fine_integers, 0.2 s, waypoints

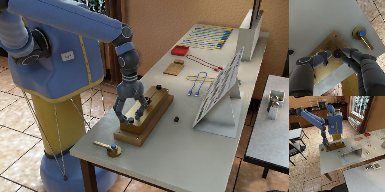R 683 -125 108, 0 -1 -100, -48 -87 1, 31, tips 0 -28 177, 15 26 178, -15 26 178. Base. Camera 1393 -814 816, -58 63 -52, 74 67 -1
68326,-12474,10773,30343,-7839,-4,3123,0,-2756,17717,1517,2596,17840,-1517,2638,17820,0,0,0

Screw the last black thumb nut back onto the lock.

68342,-12475,10700,31335,-1086,4,1947,0,-2064,17718,1517,1965,17842,-1517,2145,17820,14,-46,-1
